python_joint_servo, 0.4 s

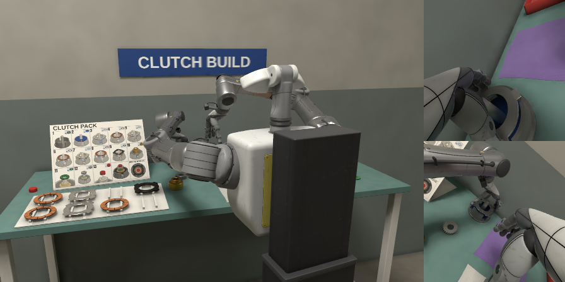R joints 101 41 -65 103 -108 94 -99, 562 15 213, 0 0 -100, 100 0 0, 104, tips 9 -10 133, 25 112 135, 7 113 135, -11 113 131. L joints 78 24 -45 48 80 -70 -23, 845 80 59, -4 0 -100, -58 81 2, 104, tips 9 9 133, 25 -128 125, 7 -126 129, -12 -129 121. Torso joints 648. Base. Camera -757 542 564, 90 -36 -25, -37 -93 0
right.servo_j([1.760, 0.723, -1.129, 1.795, -1.882, 1.648, -1.728])
right.gripper.move(0.104)
right.move_thumb(0.009, -0.010, 0.133)
right.move_index(0.025, 0.112, 0.135)
right.move_middle(0.007, 0.113, 0.135)
right.move_ring(-0.011, 0.113, 0.131)
left.servo_j([1.364, 0.426, -0.781, 0.831, 1.397, -1.217, -0.395])
left.gripper.move(0.104)
left.move_thumb(0.009, 0.009, 0.133)
left.move_index(0.025, -0.128, 0.125)
left.move_middle(0.007, -0.126, 0.129)
left.move_ring(-0.012, -0.129, 0.121)
torso.move(0.648)
base.move(0.000, 0.000, 0.000)

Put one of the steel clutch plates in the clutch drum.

left.servo_j([1.358, 0.432, -0.780, 0.845, 1.395, -1.219, -0.389])
left.move_thumb(0.010, -0.005, 0.136)
left.move_index(0.024, -0.127, 0.126)
left.move_middle(0.007, -0.108, 0.132)
